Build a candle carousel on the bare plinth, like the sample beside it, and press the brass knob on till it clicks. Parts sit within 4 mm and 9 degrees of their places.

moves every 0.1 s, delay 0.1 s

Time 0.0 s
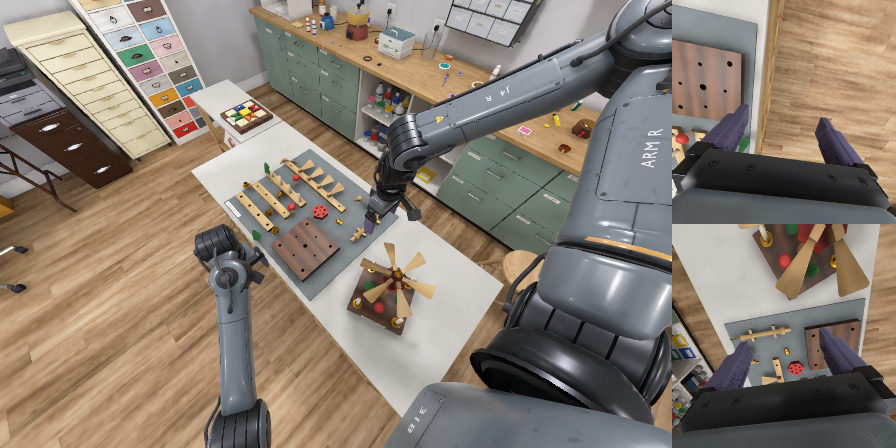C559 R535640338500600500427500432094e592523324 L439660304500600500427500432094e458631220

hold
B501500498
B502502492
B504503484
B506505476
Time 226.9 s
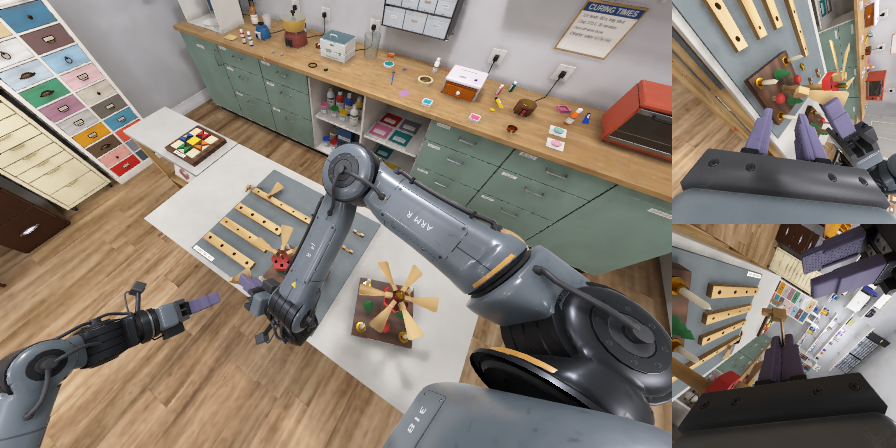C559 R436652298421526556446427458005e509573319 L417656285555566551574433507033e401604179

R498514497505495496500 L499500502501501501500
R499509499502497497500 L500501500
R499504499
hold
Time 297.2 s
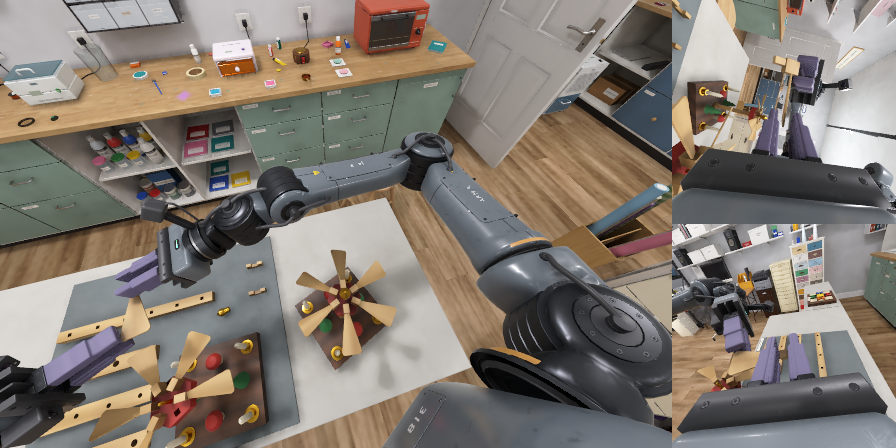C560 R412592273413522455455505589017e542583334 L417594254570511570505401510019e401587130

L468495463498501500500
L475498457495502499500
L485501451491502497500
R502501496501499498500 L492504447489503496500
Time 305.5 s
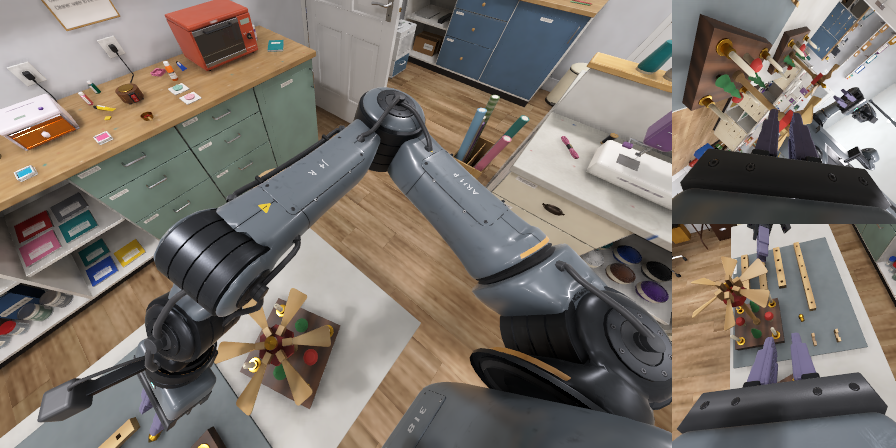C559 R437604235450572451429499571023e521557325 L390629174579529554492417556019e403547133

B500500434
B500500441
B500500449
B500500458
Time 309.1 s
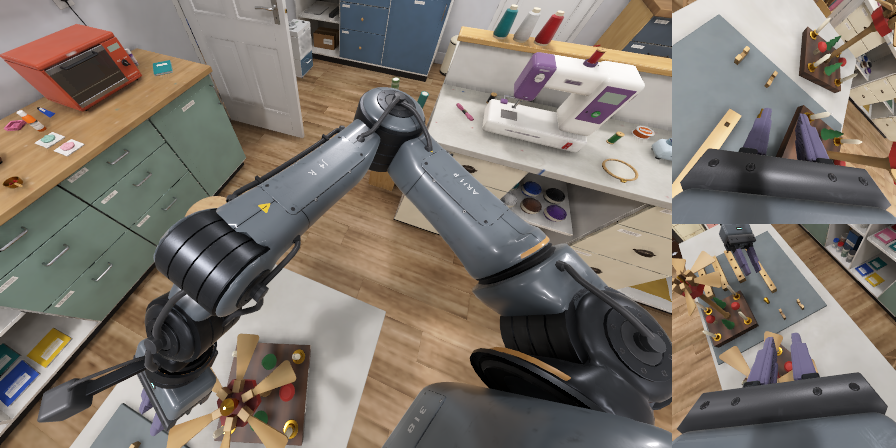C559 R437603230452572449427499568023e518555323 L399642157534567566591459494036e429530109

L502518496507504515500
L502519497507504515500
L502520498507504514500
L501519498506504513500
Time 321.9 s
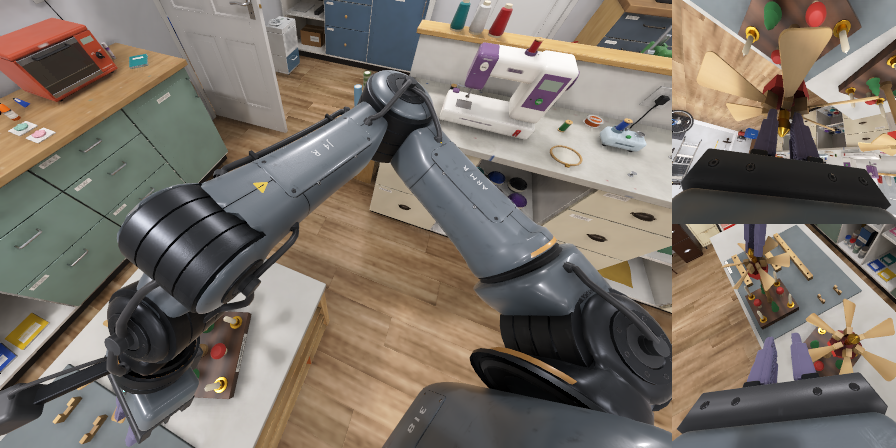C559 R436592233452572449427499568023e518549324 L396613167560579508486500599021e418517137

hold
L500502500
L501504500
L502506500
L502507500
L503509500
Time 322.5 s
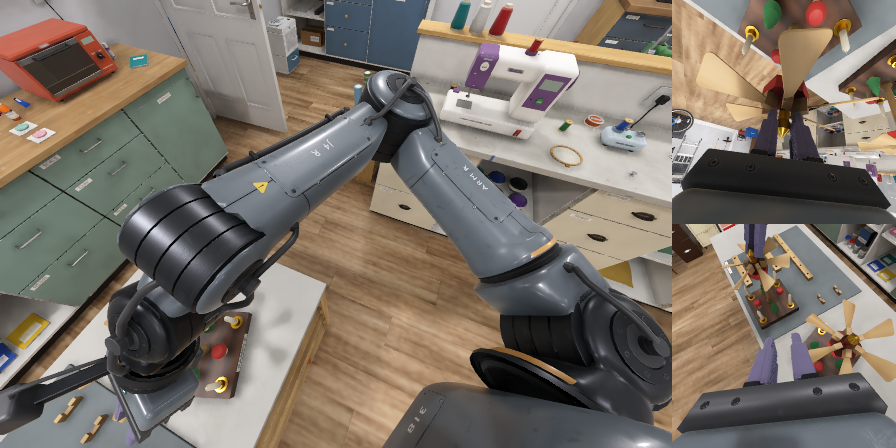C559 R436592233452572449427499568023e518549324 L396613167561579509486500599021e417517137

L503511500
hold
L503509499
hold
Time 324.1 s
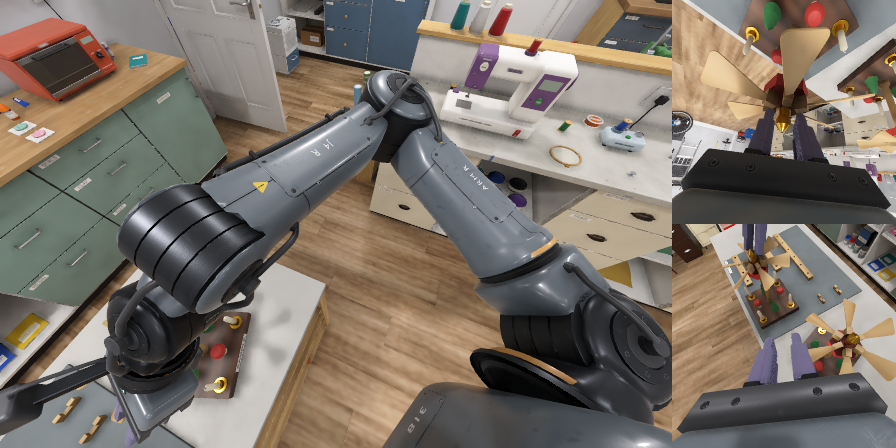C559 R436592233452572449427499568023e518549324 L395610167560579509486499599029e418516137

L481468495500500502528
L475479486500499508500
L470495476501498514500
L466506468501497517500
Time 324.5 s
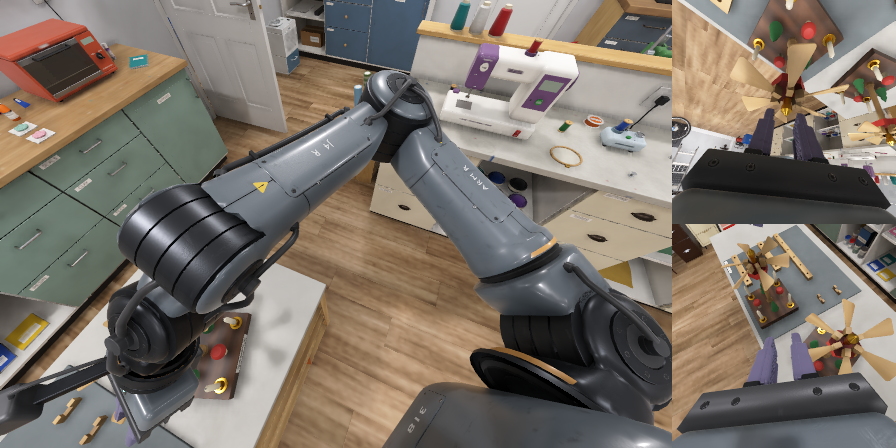C559 R436592233452572449427499568023e518549324 L387600164555583509486498599029e421509146

L463510465501497517500
L462515465501498516500
L462519465501498516500
L464525466500498516500
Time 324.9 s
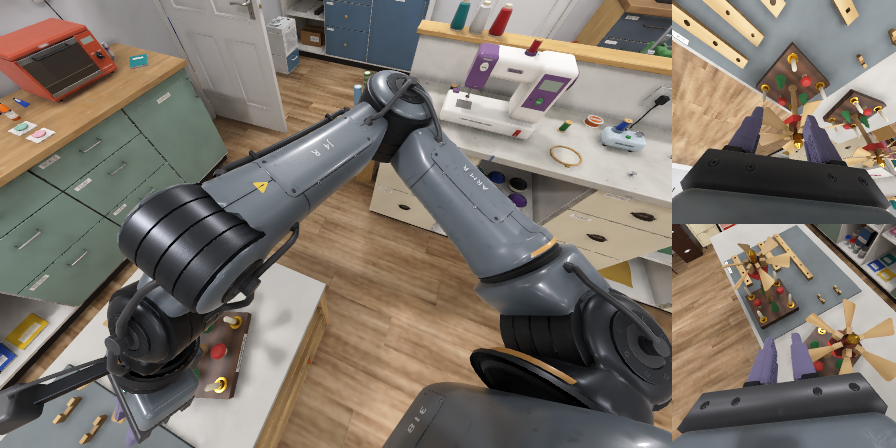C559 R436592233452572449427499568023e518549324 L369605147530594513483492598057e423513134

L466531469500498516500
L472535475501498514500
L478535480501498512500
L484529487500498509500
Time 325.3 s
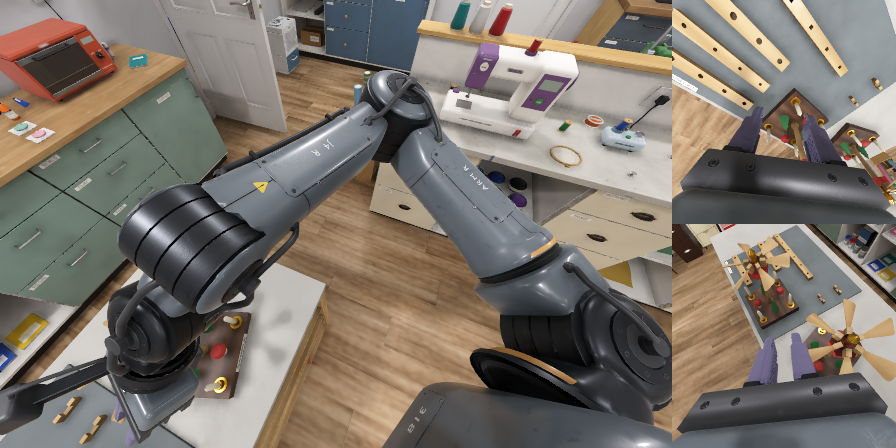C559 R436592233452572449427499568023e518549324 L357616135511598515482488598057e423522122

L490521493500499506500
L495512497500500504500
L498506498
hold
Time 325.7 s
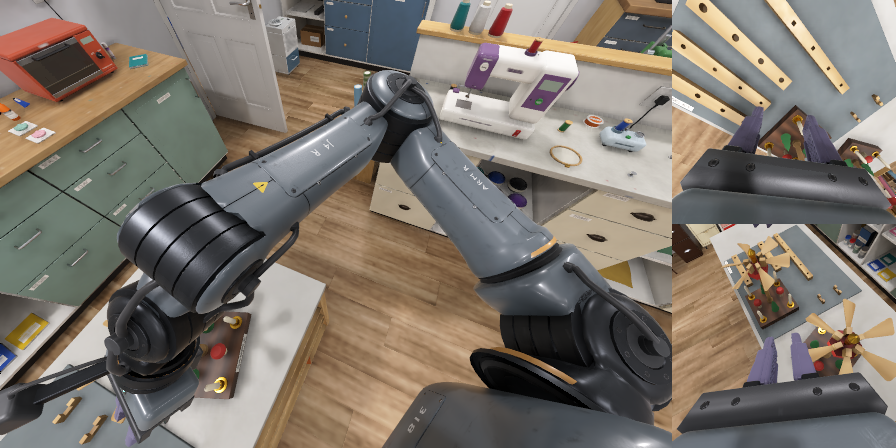C559 R436592233452572449427499568023e518549324 L352626131501599515482486597057e424528117

hold
L500500501
hold
hold
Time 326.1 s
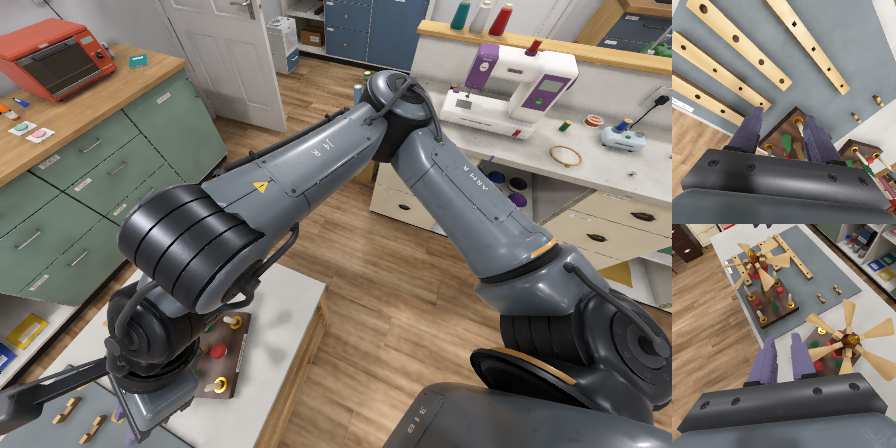C559 R436592233452572449427499568023e518549324 L352627131501599515482486597057e424528116

hold
hold
hold
hold
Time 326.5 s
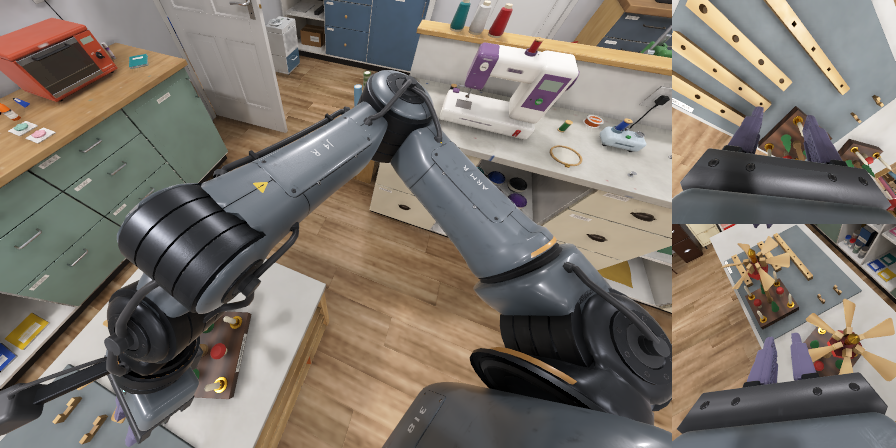C559 R436592233452572449427499568023e518549324 L352627131501599515482486597057e424528116

done
